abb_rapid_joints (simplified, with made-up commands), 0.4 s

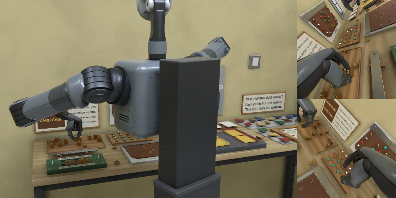R joints 98 94 -127 144 27 -49 96, 472 -215 154, 1 0 -100, 100 1 1, 12, tips 16 26 123, 25 66 125, 6 44 75, -13 40 67. L joints 52 46 -56 91 87 -54 -32, 603 62 76, 2 -2 -100, -25 97 -2, 4, tips 16 -31 123, 25 -60 124, 6 -44 67, -13 -40 59. Torso joints 716. Base. Camera -787 705 578, 77 -61 -21, -62 -78 0
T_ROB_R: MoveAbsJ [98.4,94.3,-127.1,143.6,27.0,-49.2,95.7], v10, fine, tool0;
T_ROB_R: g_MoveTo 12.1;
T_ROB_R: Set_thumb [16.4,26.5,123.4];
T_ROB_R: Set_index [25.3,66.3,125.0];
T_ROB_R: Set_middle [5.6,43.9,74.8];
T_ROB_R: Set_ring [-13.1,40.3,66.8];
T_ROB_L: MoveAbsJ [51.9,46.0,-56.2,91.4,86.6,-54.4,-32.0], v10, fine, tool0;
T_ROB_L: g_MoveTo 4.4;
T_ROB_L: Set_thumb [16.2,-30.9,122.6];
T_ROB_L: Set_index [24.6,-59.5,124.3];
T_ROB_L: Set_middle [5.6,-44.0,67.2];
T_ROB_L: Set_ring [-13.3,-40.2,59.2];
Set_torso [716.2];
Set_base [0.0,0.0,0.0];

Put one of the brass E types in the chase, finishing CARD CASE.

T_ROB_R: MoveAbsJ [98.4,94.4,-127.2,143.6,26.9,-49.2,95.6], v10, fine, tool0;
T_ROB_R: g_MoveTo 13.0;
T_ROB_R: Set_thumb [16.5,26.2,123.5];
T_ROB_R: Set_index [24.9,66.9,124.9];
T_ROB_R: Set_middle [5.6,43.9,74.4];
T_ROB_R: Set_ring [-13.3,40.3,66.9];
T_ROB_L: MoveAbsJ [31.8,64.9,-52.5,120.5,51.5,-43.0,18.8], v300, fine, tool0;
T_ROB_L: g_MoveTo 0.0;
T_ROB_L: Set_thumb [17.8,-38.3,120.9];
T_ROB_L: Set_index [23.7,-51.0,121.4];
T_ROB_L: Set_middle [5.6,-44.1,64.6];
T_ROB_L: Set_ring [-13.3,-41.6,57.3];
Set_base [0.1,0.0,0.0];
